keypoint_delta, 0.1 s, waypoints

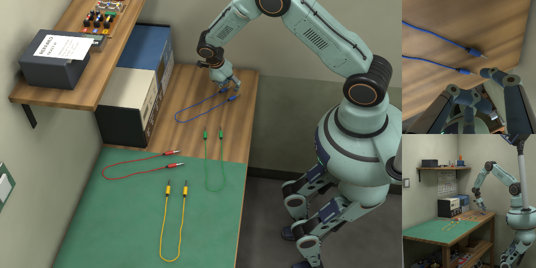R 79 1146 1243, 29 94 16, 81 -34 47, 46, tips 0 28 103, 28 16 147, -28 16 147. Base. Camera 1211, -2 75 66, 100 2 0

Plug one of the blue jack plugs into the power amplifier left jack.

R499501503503499505497502497t500500500i500500500m501500500 B500500500
